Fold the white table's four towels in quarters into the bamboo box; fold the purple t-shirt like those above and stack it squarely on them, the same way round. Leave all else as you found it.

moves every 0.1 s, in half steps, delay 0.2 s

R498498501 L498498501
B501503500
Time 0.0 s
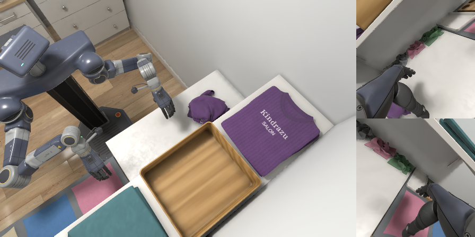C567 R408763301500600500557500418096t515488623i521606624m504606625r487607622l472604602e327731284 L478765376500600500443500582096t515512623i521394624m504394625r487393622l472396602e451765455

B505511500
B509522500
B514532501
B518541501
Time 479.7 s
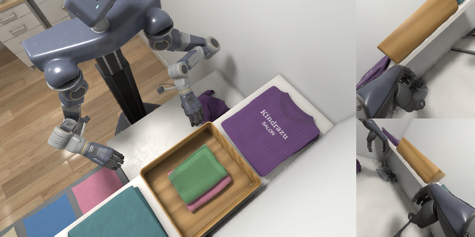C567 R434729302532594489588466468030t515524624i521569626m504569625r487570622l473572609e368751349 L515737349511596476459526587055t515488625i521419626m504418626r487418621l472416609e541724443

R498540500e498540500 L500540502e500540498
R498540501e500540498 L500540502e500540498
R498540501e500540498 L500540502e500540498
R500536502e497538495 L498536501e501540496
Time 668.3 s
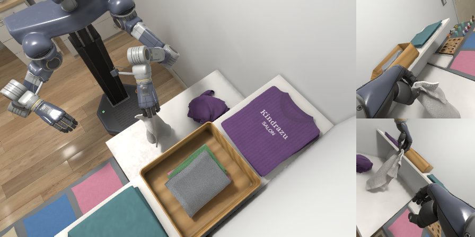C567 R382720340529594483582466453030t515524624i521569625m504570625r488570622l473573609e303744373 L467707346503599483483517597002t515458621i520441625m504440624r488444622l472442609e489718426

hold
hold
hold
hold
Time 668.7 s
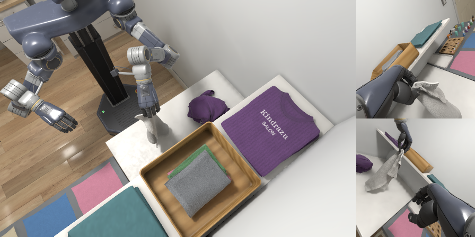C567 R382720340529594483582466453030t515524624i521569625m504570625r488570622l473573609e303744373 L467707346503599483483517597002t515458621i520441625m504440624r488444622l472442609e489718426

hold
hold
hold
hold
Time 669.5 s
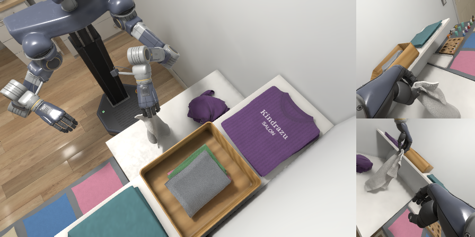C567 R382720340529594483582466453030t515524624i521569625m504570625r488570622l473573609e303744373 L467707346503599483483517597002t515458621i520441625m504440624r488444622l472442609e489718426

hold
hold
hold
hold
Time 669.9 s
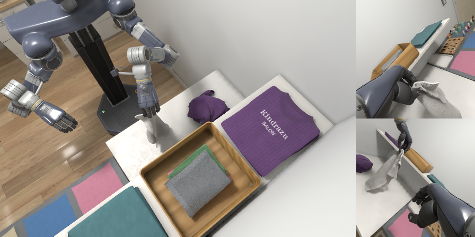C567 R382720340529594483582466453030t515524624i521569625m504570625r488570622l473573609e303744373 L467707346503599483483517597002t515458621i520441625m504440624r488444622l472442609e489718426

hold
hold
hold
hold
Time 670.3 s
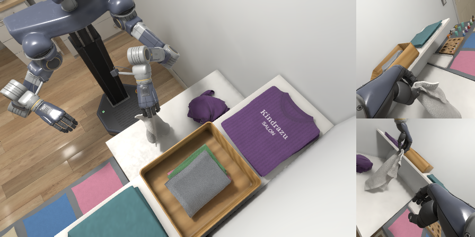C567 R382720340529594483582466453030t515524624i521569625m504570625r488570622l473573609e303744373 L467707346503599483483517597002t515458621i520441625m504440624r488444622l472442609e489718426

hold
hold
hold
hold
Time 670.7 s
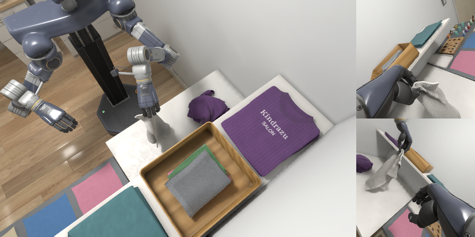C567 R382720340529594483582466453030t515524624i521569625m504570625r488570622l473573609e303744373 L467707346503599483483517597002t515458621i520441625m504440624r488444622l472442609e489718426

hold
hold
hold
hold
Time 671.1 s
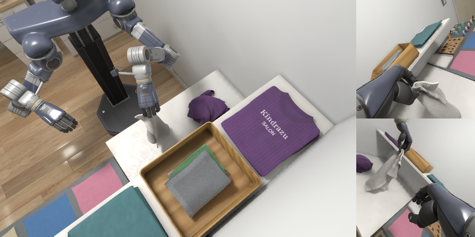C567 R382720340529594483582466453030t515524624i521569625m504570625r488570622l473573609e303744373 L467707346503599483483517597002t515458621i520441625m504440624r488444622l472442609e489718426

hold
hold
hold
hold
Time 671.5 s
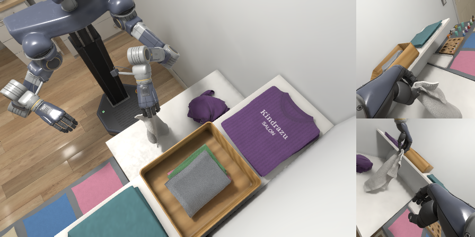C567 R382720340529594483582466453030t515524624i521569625m504570625r488570622l473573609e303744373 L467707346503599483483517597002t515458621i520441625m504440624r488444622l472442609e489718426

hold
hold
hold
hold
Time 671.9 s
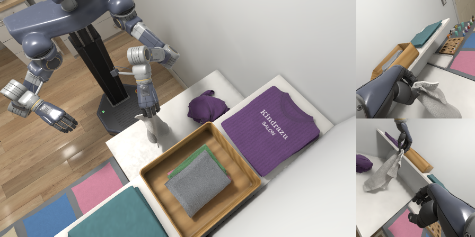C567 R382720340529594483582466453030t515524624i521569625m504570625r488570622l473573609e303744373 L467707346503599483483517597002t515458621i520441625m504440624r488444622l472442609e489718426

hold
hold
hold
hold
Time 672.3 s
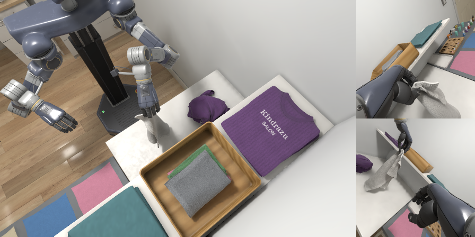C567 R382720340529594483582466453030t515524624i521569625m504570625r488570622l473573609e303744373 L467707346503599483483517597002t515458621i520441625m504440624r488444622l472442609e489718426

hold
hold
hold
hold
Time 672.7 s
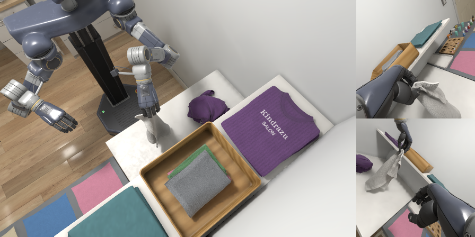C567 R382720340529594483582466453030t515524624i521569625m504570625r488570622l473573609e303744373 L467707346503599483483517597002t515458621i520441625m504440624r488444622l472442609e489718426

hold
hold
hold
hold
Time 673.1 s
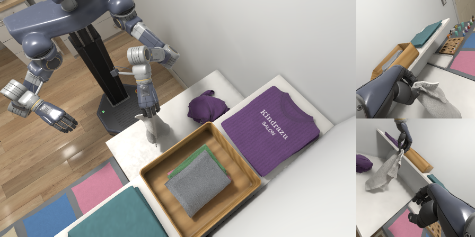C567 R382720340529594483582466453030t515524624i521569625m504570625r488570622l473573609e303744373 L467707346503599483483517597002t515458621i520441625m504440624r488444622l472442609e489718426

R503498503502502499500
R510496502505504497500m500499500l500499500
R520494503508506492500
R528494503513510489500
R534494502515514487500
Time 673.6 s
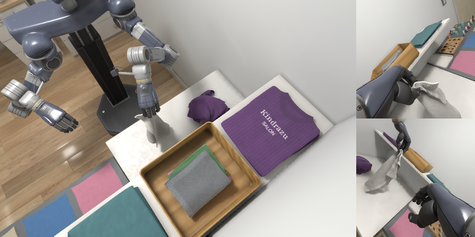C567 R385719340532594486579465450030t515524624i521569625m504569625r488570622l473572609e304744371 L467707346503599483483517597002t515458621i520441625m504440624r488444622l472442609e489718426

R538492503518514484500t500501500i500501500m500501500r500499500
R540492504520514484500i500500501m500500501
R539492501520516484500
R539492501518516484500i500499500
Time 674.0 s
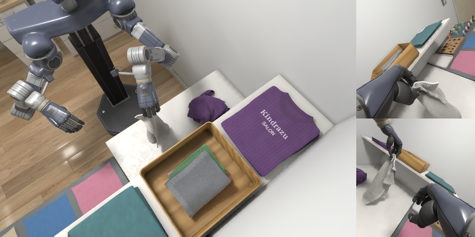C567 R393718340541591495569466437030t515525624i521569625m504569625r488570622l473572609e308743367 L467707346503599483483517597002t515458621i520441625m504440624r488444622l472442609e489718426

R540492504518516484500m500499500
R540492504518516484500
R538492503518514484500
R538492503520514484500e522500485
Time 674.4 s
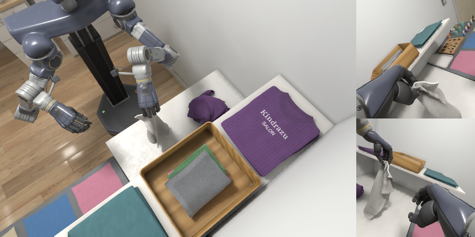C567 R403716341551586503557469424029t515525624i521568625m504569626r488569622l473572609e314744364 L467707346503599483483517597002t515458621i520441625m504440624r488444622l472442609e489718426

R540494504520516484500l500499500e522498485
R538494503518516484500
R538492503518516484500
R540492504521516482500
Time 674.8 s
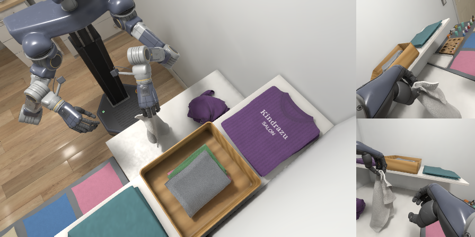C567 R411715341561579509546475415029t515525624i521568625m504568626r488569622l473571609e318743361 L467707346503599483483517597002t515458621i520441625m504440624r488444622l472442609e489718426

R540494504521514482500r500499500
R538494503518514484500
R538492503518516484500
R540492504520516484500
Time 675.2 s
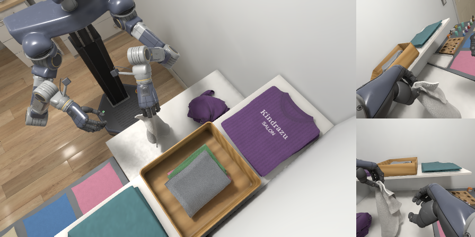C567 R421713341572568513531485406029t515525624i521568625m504568626r488569622l473571609e327745358 L467707346503599483483517597002t515458621i520441625m504440624r488444622l472442609e489718426

R540494504520516484500t500502500i500499500m500499500l500499500
R540494506518516484500t500501500e533500492
R540494506518514484500
R538494503518514484500
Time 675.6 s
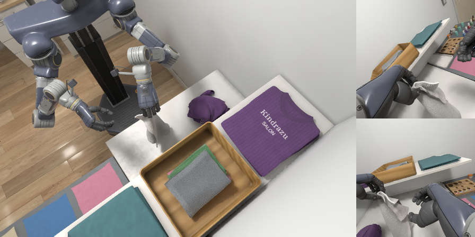C567 R430712342582556513518497402027t515526624i521568625m504568626r488568622l472570609e335745356 L467707346503599483483517597002t515458621i520441625m504440624r488444622l472442609e489718426

R538494503520516484500
R536494505518514486500
R530494505515512487500
R519496505510508492500
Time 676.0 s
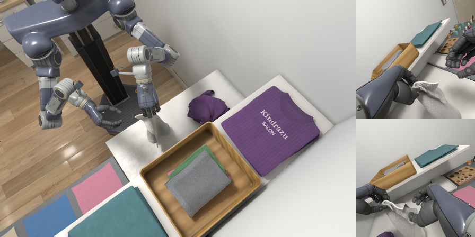C567 R439710342589545511508510401027t515526624i521567625m504567626r488568622l472570609e344746355 L467707346503599483483517597002t515458621i520441625m504440624r488444622l472442609e489718426

R512498503505504495500
hold
R500498502
hold
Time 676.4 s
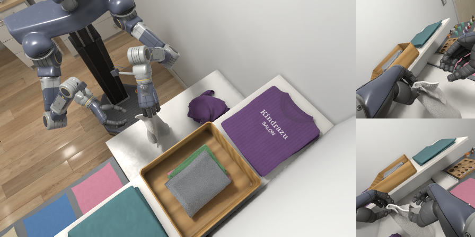C567 R443710342591540510504516401027t515526624i521567625m504567626r488568622l472570609e347746355 L467707346503599483483517597002t515458621i520441625m504440624r488444622l472442609e489718426

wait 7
R501500502
R508502502500502500500r500499500
R516506504
R524510504t500501500i500499500l500499500
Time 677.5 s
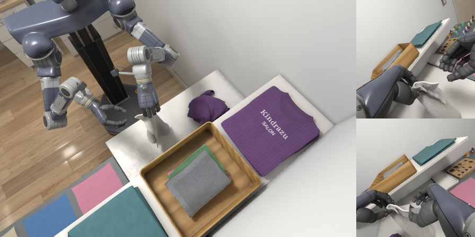C567 R443710342591540510504516401027t515526624i521567625m504567626r488568622l472570609e347746355 L467707346503599483483517597002t515458621i520441625m504440624r488444622l472442609e489718426

R530512505
R532514506e515500499
R534514504e515500499
R534512504m500499500e518502500
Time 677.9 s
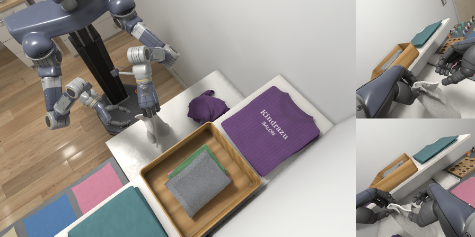C567 R449712343591540510503516401025t515527624i521567625m504567626r488567622l472569609e351747355 L467707346503599483483517597002t515458621i520441625m504440624r488444622l472442609e489718426

R530512503e518502502
R526510504500500498500e514502503
R517508504
R509504504
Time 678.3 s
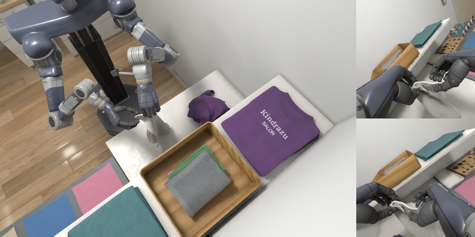C567 R455715343591540509503516401025t515527624i521567625m504567626r488567622l472569609e354747356 L467707346503599483483517597002t515458621i520441625m504440624r488444622l472442609e489718426

hold
hold
Rt500503500i500497500m500497500r500497500l500497500
Rt500506499m500498499
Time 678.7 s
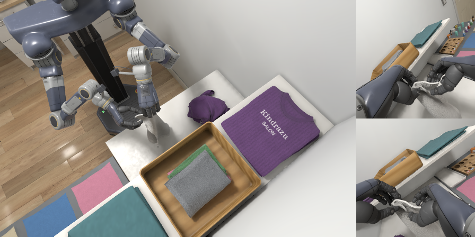C567 R458716343591540510503516401025t515527624i521566625m504566626r488567622l472569609e355747356 L467707346503599483483517597002t515458621i520441625m504440624r488444622l472442609e489718426

Rt500502500m500498500
hold
Rt500501500i500498500m500497500r500497500l500497500
Rt500505499i500497499m500499499
Rt500502500i500498500m500498500r500498500l500498500
Rt501505498i500497499m500498499
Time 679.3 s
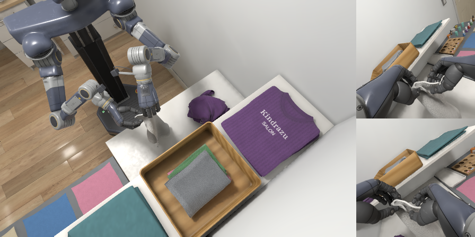C567 R458716343591540510503516401016t515532624i521562625m504562625r488562622l472564609e355747356 L467707346503599483483517597002t515458621i520441625m504440624r488444622l472442609e489718426

Rt500501501i500499501m500498501r500498500l500498500
Rt500502500i500499500m499500500
Rt501508498i500496499m500498499r500495500l500495500
Rt500501500i500498500m500499500
Rt500506498i500496499m500497499r500495500l500496500
Rt499496501i500502500m500501500r500498500
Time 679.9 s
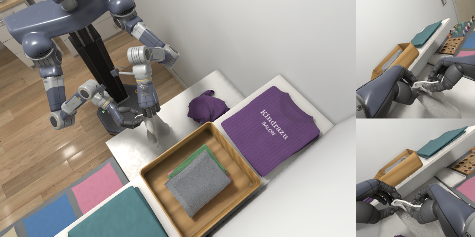C567 R458716343591540510503516401008t515537623i521559625m504561625r488559622l472561609e355747356 L467707346503599483483517597002t515458621i520441625m504440624r488444622l472442609e489718426

Rt500505498i500497499m500499499r500498500l500498500
Rt501512496i500494498m500497499
Rt502517494i500491497m500495499
hold
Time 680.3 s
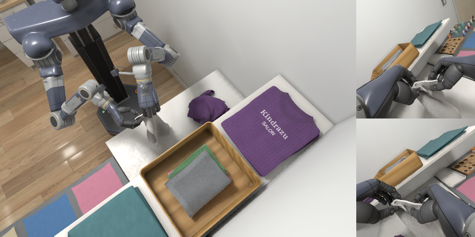C567 R458716343591540510503516401003t515540622i521557624m504559624r488555622l472557609e355747356 L467707346503599483483517597002t515458621i520441625m504440624r488444622l472442609e489718426

Ri499491497r500499500l500499500
Rt501513495i499490497m500497499
hold
Rt502514494r500499500l500499500
Ri499489496m500497499r500498500
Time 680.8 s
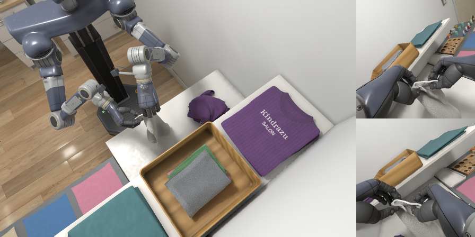C567 R458716343591540510503516401000t515543622i521557625m504556624r488553622l472555609e355747356 L467707346503599483483517597002t515458621i520441625m504440624r488444622l472442609e489718426

Rt502515494l500499500
hold
Rm501497499l500499500
Ri500488496m501496499
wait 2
Rt502516493r500499500l500499500 Lt502489496
Rm500496498 Lt501491497i500509498m500502500
Lt501492498i500508498
Lt501496499i500505498m500501500r500498500l500498500
Lt500504501i500500499m500499500r500495500l500495500
Lt500510502i500497500m500498501r500493500l500493500
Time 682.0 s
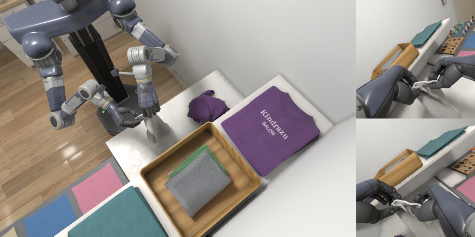C567 R458716343591540510503516401000t516543623i521557625m504555624r488551622l472553609e355747356 L467707346503599483483517597003t515459622i521441625m504440625r488444622l472442609e489718426

Lt499511502m500498501
Lt499509502i500497501
Lt500506500i500496500m500496500r500496500l500497500
Lt500503500l500497500
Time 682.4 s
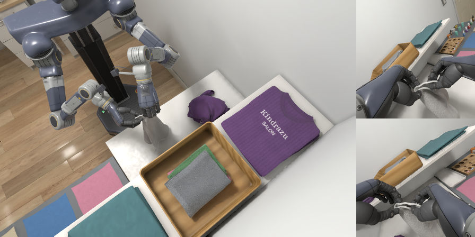C567 R458716343591540510503516401000t516543623i521557625m504555624r488551622l472553609e355747356 L467707346503599483483517597015t515468624i521438625m504438626r488437622l472435609e489718426

hold
hold
Lt500502500i500497500m500497500r500497500l500497500
Lt500502500
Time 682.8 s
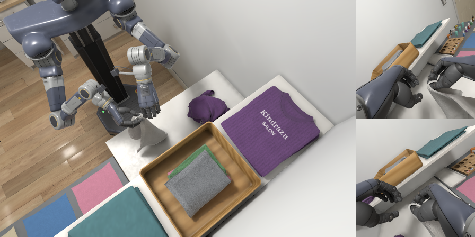C567 R458716343591540510503516401000t516543623i521557625m504555624r488551622l472553609e355747356 L467707346503599483483517597023t515472624i521435625m504434625r488434622l472432609e489718426

hold
hold
Lt500504500i500497500m500497500r500497500l500497500
hold
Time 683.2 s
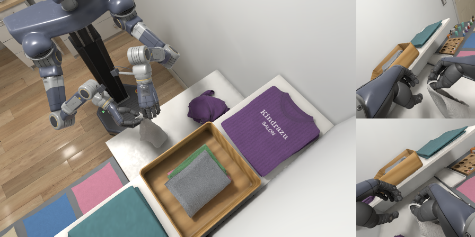C567 R458716343591540510503516401000t516543623i521557625m504555624r488551622l472553609e355747356 L467707346503599483483517597027t515474624i521432625m504432625r488431622l472430609e489718426

hold
hold
Lt500503500i500497500m500497500r500497500l500497500
hold
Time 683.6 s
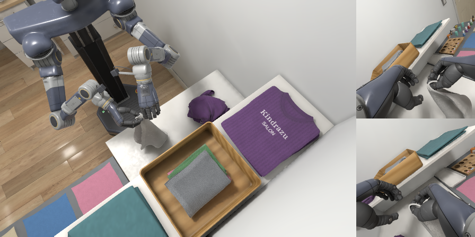C567 R458716343591540510503516401000t516543623i521557625m504555624r488551622l472553609e355747356 L467707346503599483483517597033t515478624i521429625m504429625r488428622l472427609e489718426

Ll500497500
hold
Lt501503500i500497500m500497500r500497500l500497500
hold
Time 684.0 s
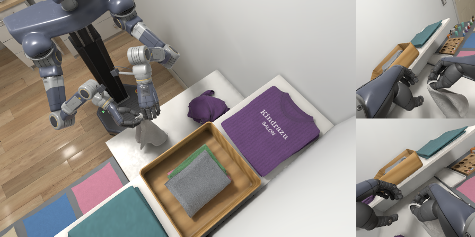C567 R458716343591540510503516401000t516543623i521557625m504555624r488551622l472553609e355747356 L467707346503599483483517597039t514480624i521426625m504426625r488425622l472424609e489718426

hold
hold
Lt500501500i500499500l500499500
R494500499 L506494508
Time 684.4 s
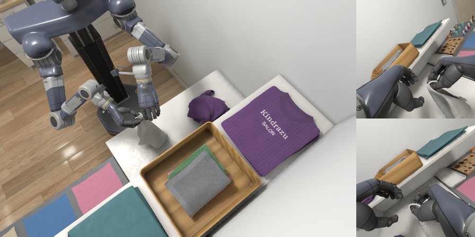C567 R458716343591540510503516401000t516543623i521557625m504555624r488551622l472553609e355747356 L467707346503599483483517597044t515482624i521424625m504423626r488423622l472421609e489718426

R489500495 L515486514t500502500i500498500m500498500r500498500l500498500
R480498489 L529472526
R471498485 L540464537t500502500
R473496485497496503500 L541470541498502500500
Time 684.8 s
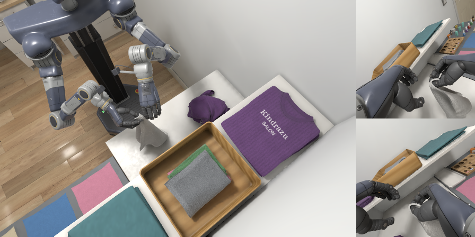C567 R457717342591540510504516401000t516543623i521557625m504555624r488551622l472553609e353748357 L470705348503599483483517597046t515484624i521422625m504422626r488422622l472420609e490717428

R480496489492492506500 L539482541498504500500t500499500m500501500r500501500
R486494490487488511500 L536492538498508501500t500499500
R491492494486484515500 L533498535496510501500l500501500
R493490496486480515500e482470479 L529500534496510499500t500499500i500501500m500501500
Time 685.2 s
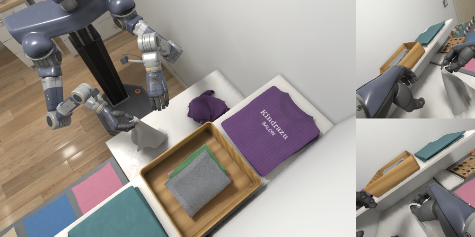C567 R451716339589543512507512401000t516543623i521557625m504555624r488551622l472553609e349747356 L479700357503598482485519597048t515484624i521422625m504422626r488421622l472419609e495717434

R491488496484480515500e481468479 L527500533496512499500i501500500r500502500l500502500
R493486496482480514500 L527502533496512501500t500494499i500503500m500502499
R495484497484482515500 L527502533496510501500t500498500m500502500l500502500
R495482497484482515500 L525504533496510501500t500495500i500503500m500502500
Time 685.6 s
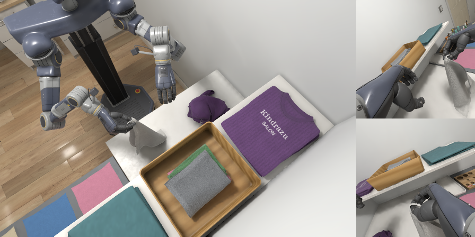C567 R450715337582555518521502402000t516543623i521557625m504555624r488551622l472553609e345740351 L486700364501598478494522597046t515483624i521422625m504423626r488423622l472421609e498722440

R495480497484480517500 L521504530496510499500t500500501i500502500m500502500r500502500l500502500
R497478497484480515500 L520506530496510499500t500495500i500503500e509516529
R496476499484482515500 L520508530496512501500t499500500i500502500m500502500r500502500l500502500
R496474499484482515500 L518510529496512501500t500501500
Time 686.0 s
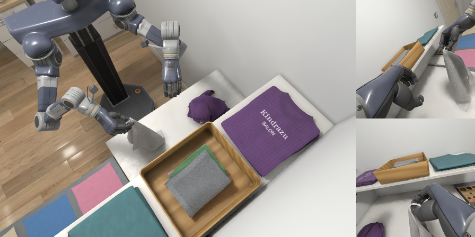C567 R449711336571567522535493407000t516543623i521556625m504555624r488551622l472553609e345732347 L491701370499597475501525597039t515479625i521425625m504425625r488424622l472423609e500726446

R498474500484480515500 L516510529496510501500t500501500m500499500r500502500l500502500
R498472500484480515500 L512514526498510500500i500501500m500501500
R498470501484482515500 L508516525496512499500i500499500m499500500r500502500l500502500
R500468502484482515500 L508518525496510501500t500494499i500502500m500502500
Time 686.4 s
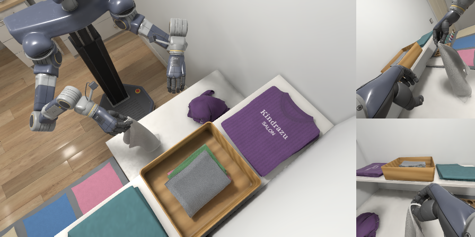C567 R448707336560577523550487414000t516543623i521556625m504555624r488551622l472553609e346723344 L495704376496596472509529595037t515479624i521427625m504426625r488427622l472425609e500730451

R500466502484480515500e513446489 L506520524496510501500t500498500m500503500r500502500l500502500
R500464500484480515500 L503524521496512501500t500495499i500503500m500502500
R500466502484482515500 L499526520496510499500t500500501m500502500
R500466502485484513500 L496526517496510499500t500495500i500502500
